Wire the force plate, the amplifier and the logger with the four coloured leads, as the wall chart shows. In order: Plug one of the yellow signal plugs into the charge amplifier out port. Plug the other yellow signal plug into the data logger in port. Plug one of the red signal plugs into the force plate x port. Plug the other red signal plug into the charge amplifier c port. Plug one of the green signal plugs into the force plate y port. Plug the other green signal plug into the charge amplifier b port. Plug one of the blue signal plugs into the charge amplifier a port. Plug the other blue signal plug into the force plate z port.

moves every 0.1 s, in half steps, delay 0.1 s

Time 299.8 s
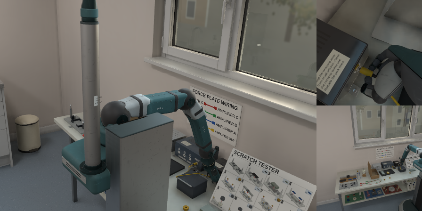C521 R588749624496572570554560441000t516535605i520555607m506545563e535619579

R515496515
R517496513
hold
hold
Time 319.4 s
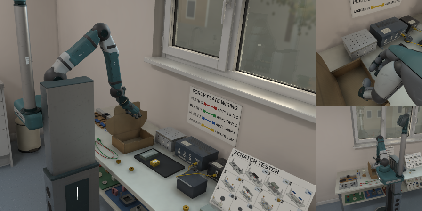C521 R468695714489584553594526478011t517528606i518566607m506544574e422559675

R452438543492466491500
R447446548492466491500
R439458552494466491500
R434468555496466491500
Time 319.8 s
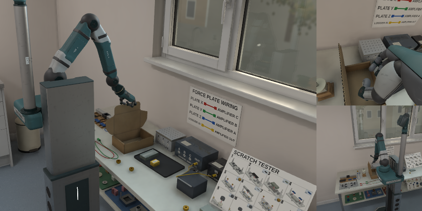C521 R457682722483588544598518502011t517528606i518566607m506544574e409551674

R427486561498466492500
R422504566499468494500
R422524564501472496500
R421542560505476497500
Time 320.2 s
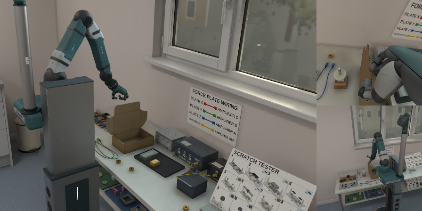C521 R442681734479590537596512526011t517528606i518566607m506544574e403551680

R425558551508482500500
R429570542509488502500
R433578533509492504500
R436582524509494506500
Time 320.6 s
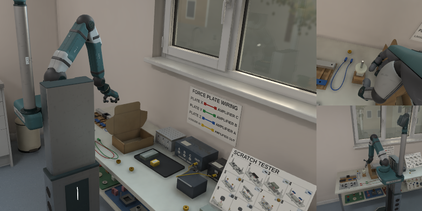C521 R427694744474589538592510538011t517528606i518566607m506544574e405562696

R440586515511496506500
R442588508511498506500
R446588497509498506500
R448590489509498504500
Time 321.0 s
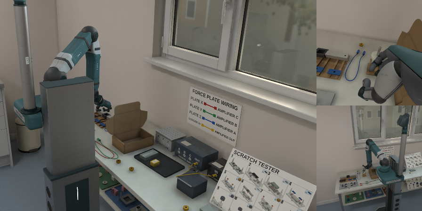C521 R414713747469585544590511542011t517528606i518566607m506544574e405581712

R450586478511496502500
R453580471510494498500
R458574468507492496500
R463564469505490495500
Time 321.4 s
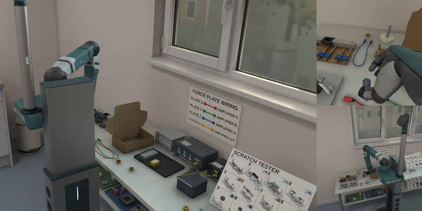C521 R403731742467581548588508546011t517528606i518566607m506544574e404605722

R470552474503490495500
R475544479501492496500
R482534483501494496500
R487524486501494496500
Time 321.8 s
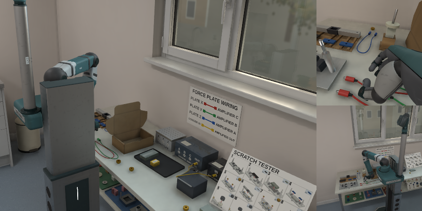C521 R397742736467582548585504552011t517528606i518566607m506544574e402619724

R492512493
hold
hold
hold
R488506509502498502500
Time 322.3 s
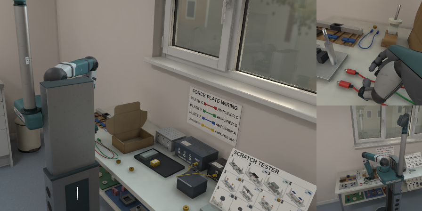C521 R396745735468582547584503554011t517528606i518566607m506544574e402621725

R474512520505494503500
R467518526507492503500
R463518526507492505500
R465518526505494505500
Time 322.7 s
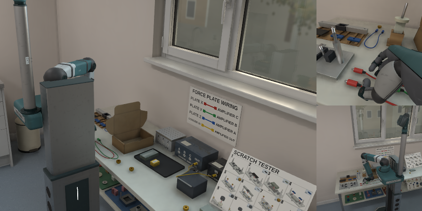C521 R390748739464580549582502557011t517528606i518566607m506544574e395625727

R470518523505494505500
R479522517505496503500
R486526509
R493524504
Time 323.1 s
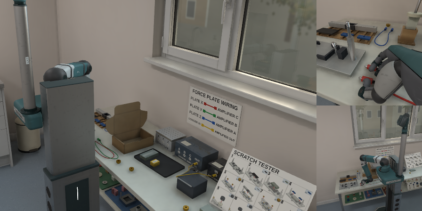C521 R384752744460577550580502560011t517528606i518566607m506544574e390631728

R498522500500500500500
R500518500
R500514500
R500508500
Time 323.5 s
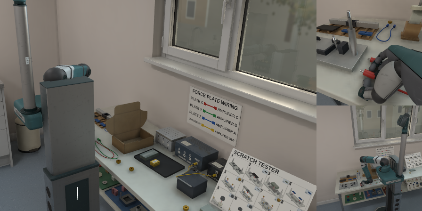C521 R384756744459576550579502561011t517528606i518565607m507544573e390634727

hold
Ri499501501m499500502
hold
Rt500500501i499501502
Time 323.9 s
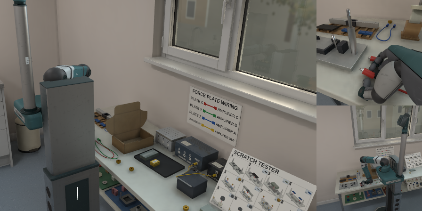C521 R384756744460577550579502561011t517528606i518565607m506543573e390634727

Rt500505500i500496501
hold
Ri500496501
Rt500502500i500496500
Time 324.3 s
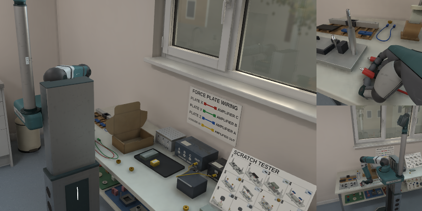C521 R384756744460577550579502561006t518532606i518562607m506543574e390634727

Rt500502500i500496500
Rt500501500i500500501
Rt500500499i500499499m501500500
Rt501503498i501496498m501500497
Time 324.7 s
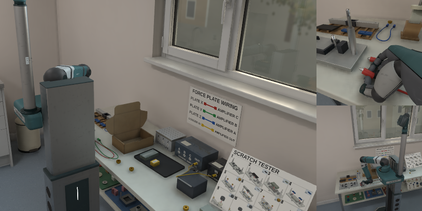C521 R384756744460577550579502561003t518534606i518560607m506543574e390634727

Rt501506497i501493497
Rm500500497
Rt500507497i501493498m500500497
Rm500500497
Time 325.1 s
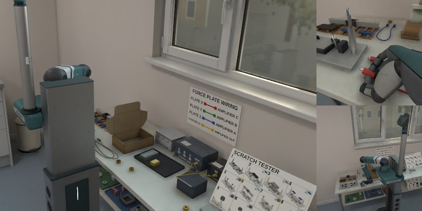C521 R384757744460577550579502561001t518534605i519558606m507543570e390634727

Rm500500497
Rm500500497
hold
Rm500500497
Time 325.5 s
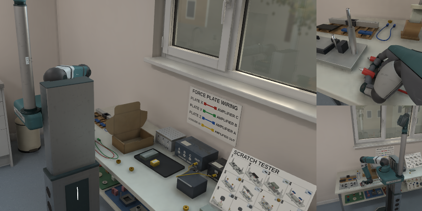C521 R384757744460577550580502561001t518535605i519558606m507544565e390634727

hold
hold
R498502500495496497500m500501499
R498500500491492494500
R500500500488490490500
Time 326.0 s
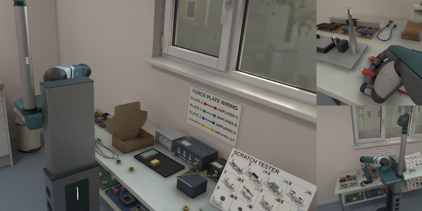C521 R384757744460579546578502563001t518535605i519558606m507544563e390633727

R500500500485486487500t501505498i501494498m500501499
R500498500482482483500t501506498
R500500502480478482500
R498500502482476481500t500503499i500497499
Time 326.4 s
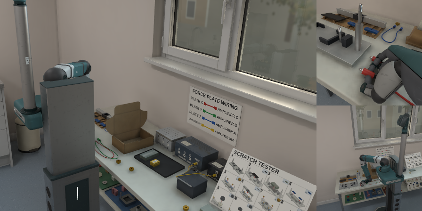C521 R384757743465589531569502572002t518535606i519558607m507545562e390626728

R498500500484476483500
R498500502486478484500t500502499i500498499
R498500502488478484500t500503499i500497499
R500500500491482488500t500502499
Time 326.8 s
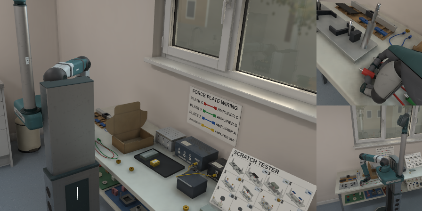C521 R384757743473595516556502583003t518534606i519558607m507545562e389621728

R500500500494486491500m500500501
R500500500497492495500i500497499
hold
hold
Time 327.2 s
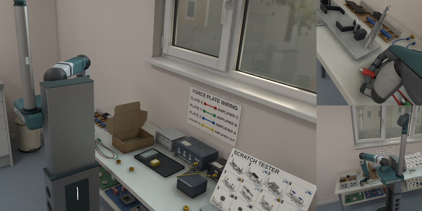C521 R385757743477597511550502586003t518534606i518558607m507545563e389620728

Rt500501499i500498499
Rt500501500i500499500
Rt500498500i500502500
Rt500496500i500504500
Rt500496501
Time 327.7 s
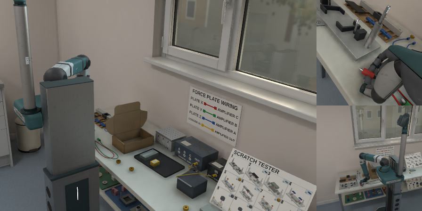C521 R385757743477597511550502586005t518533606i518560607m507545563e389620728

Rt500497500
Rt500499500i499502500
hold
R498502502
R495504503
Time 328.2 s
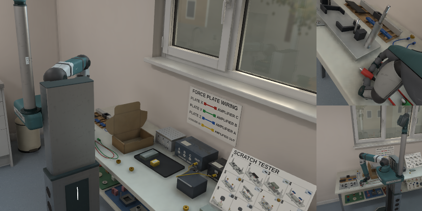C521 R385757743477597511550502586010t518529606i518563607m507545563e389620728

R493504504498498500500
hold
hold
Ri500501501
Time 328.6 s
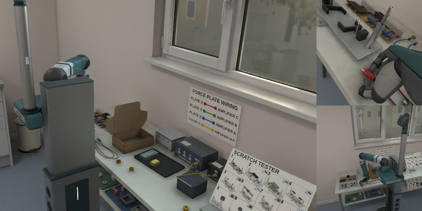C521 R384757743476597510550503587009t518530606i518563606m507545563e388620728

hold
Rt500504501i500497502m500498511
hold
Rt500504500i500496501
R500504498500500500500t500503500i501496501
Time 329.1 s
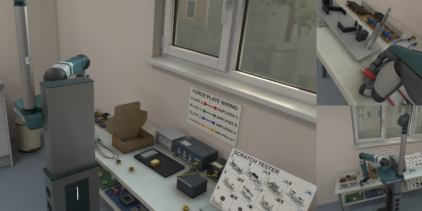C521 R384757744476597511550503587004t518533607i518560607m507543574e388619728

Rt500499500i500499500
Rt500502498i500497498m500500499
Rt501505497i501494497m500500497
Rt500507497i501494497
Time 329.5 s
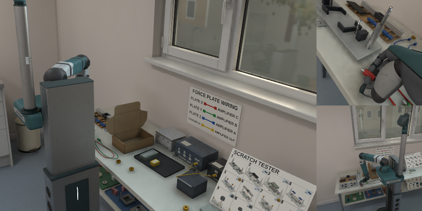C521 R384757743477597511550502587002t518534605i518559606m507543573e388620728

Rt500507497i501493497m500500497
Rt500507497m500500497
Rt501507497m500500497
Ri501493498m500500497
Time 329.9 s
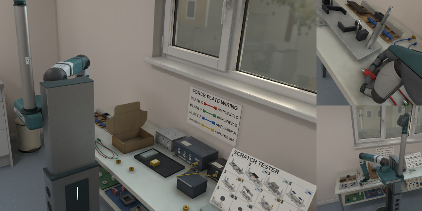C521 R384757743476597511550502587001t518535605i519558606m507543569e388620728

Rm500500497
R500496500
R500486500m500500497
R500470500t501506498i501494497
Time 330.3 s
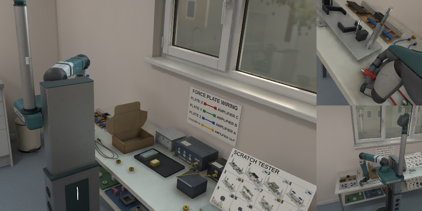C521 R384756743476597511550503587001t518535606i518558608m507543565e388618728

R498454500t501503499i501496498m500501498
R498440502500502502500t501502499i501497498
R498428502499504504500m500501499
R498416502497506505500
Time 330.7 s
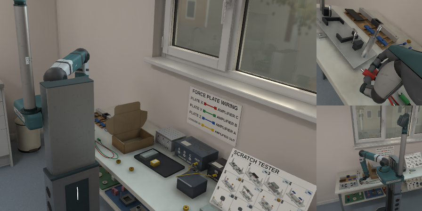C521 R384743744475596511551503586002t518534606i519559607m507544563e388605727

R497406503497506507500t500504498i500496498
R495400505496508509500t500505498i500495498
R493396506496510509500t500506497i501494497
R493394506496512511500t501507497i502493497
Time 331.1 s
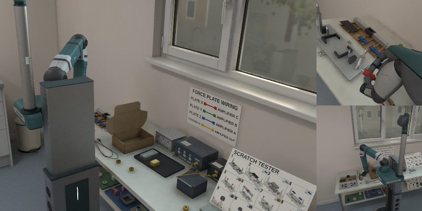C521 R383721745470595511556508582002t518534606i518558607m507545563e386581718

R493396506494512511500i501493496
R493396506494512511500
R493394508494514511500t501508497i501492496
R495394507494514511500
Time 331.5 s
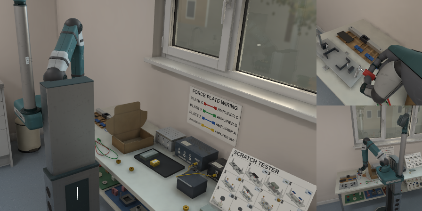C521 R381697746463592511563516576002t518534606i518558607m507545563e382558701

R495394507494512509500
R493394506494512509500
R493394508494512509500
R493394508494514509500
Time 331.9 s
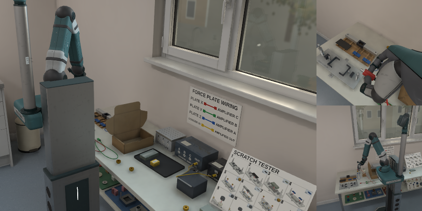C521 R380674747458590511569524568002t518534606i518558607m507545563e378543677

R493394508494514509500
R493392508496512509500
R495394507495512507500
R495394507493512508500
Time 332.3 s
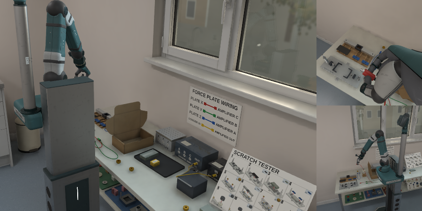C521 R379650748453587513574531560002t518534606i518558607m507545563e375538656

R493392508495510507500
R493394508497508505500
R495394507497506505500
R495394505497504503500
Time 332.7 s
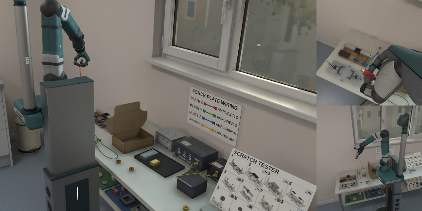C521 R378626749450586514576536554002t518534606i518558607m507545563e373537643

R495394503497502503500
R495392503
R495394503
R497398503
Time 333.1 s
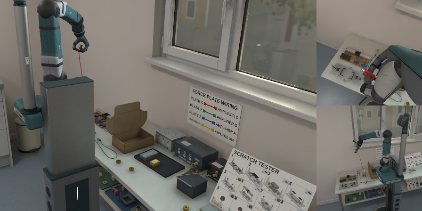C521 R377603749449585513577537552002t517534606i518558607m507545563e372537637

R497408503
R497418503
R496426501
R498432500t502507497i501493497
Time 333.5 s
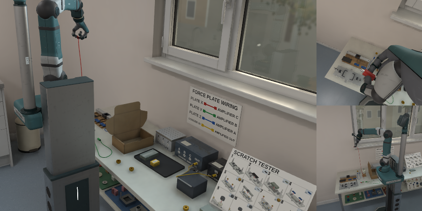C521 R377584750449585513576537552002t517534606i518558607m507545563e372537636

R498432500t502504498i501496498
R498430502t501503499
R498424502
R498426500
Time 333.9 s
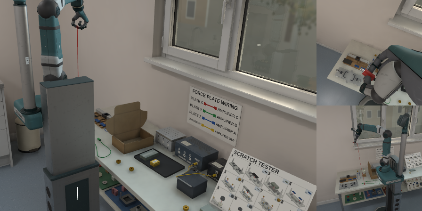C521 R377568750449585513576538552003t518534606i519558607m507545563e372537639

R498436500t501504498
R498448500
R498460500
R498474500
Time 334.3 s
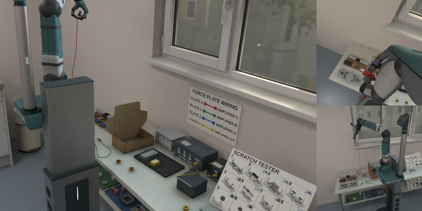C521 R377556750449585513576538552003t518534606i519558607m507545563e373537643

R498488500
hold
hold
hold
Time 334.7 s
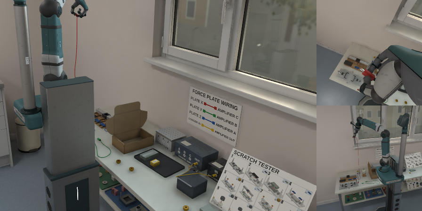C521 R377554750449585513576538553003t518534606i519558607m507545563e373537644

hold
hold
hold
hold
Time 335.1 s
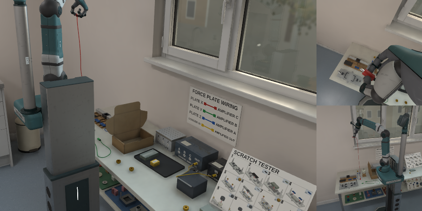C521 R377554750449585513576538553003t518534606i519558607m507545563e373537644

hold
hold
hold
hold
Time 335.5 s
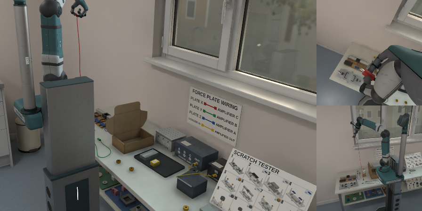C521 R377554750449585513576538553003t518534606i519558607m507545563e373537644

hold
hold
hold
hold
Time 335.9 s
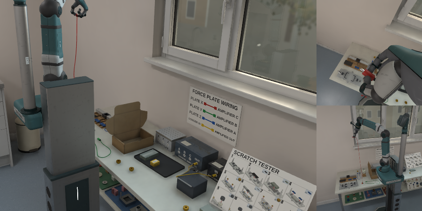C521 R377554750449585513576538553003t518534606i519558607m507545563e373537644

hold
hold
hold
hold
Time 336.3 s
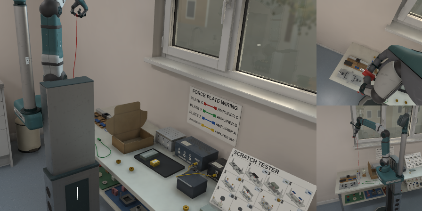C521 R377554750449585513576538553003t518534606i519558607m507545563e373537644

hold
hold
hold
hold
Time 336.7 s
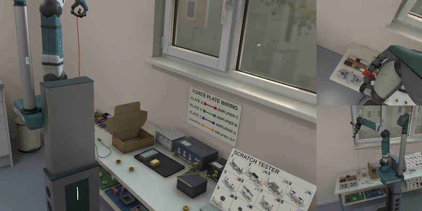C521 R377554750449585513576538553003t518534606i519558607m507545563e373537644

hold
hold
hold
hold
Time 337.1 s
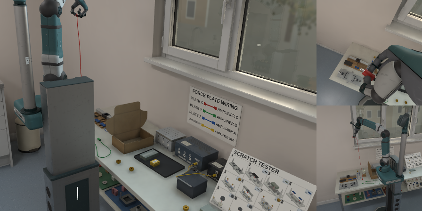C521 R377554750449585513576538553003t518534606i519558607m507545563e373537644

hold
hold
hold
hold
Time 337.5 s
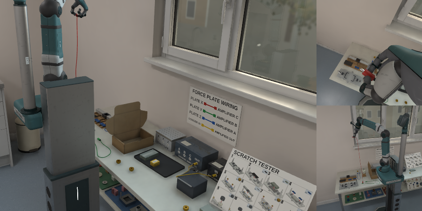C521 R377554750449585513576538553003t518534606i519558607m507545563e373537644

hold
hold
hold
B494500500
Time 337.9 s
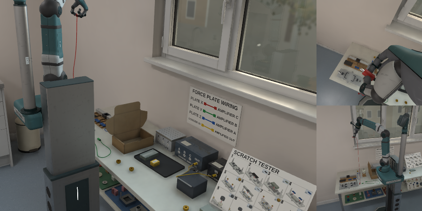C521 R377554750449585513576538553003t518534606i519558607m507545563e373537644

B483500500
B471500501
B460500501
B450500501
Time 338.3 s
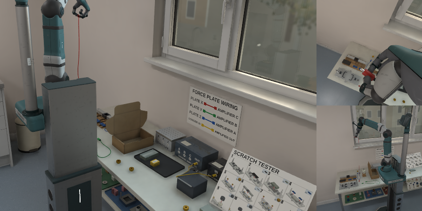C521 R384555741449585513576538553003t518534606i519558607m507545563e380537634

B443500501
B438500502
B437500502
B439500502
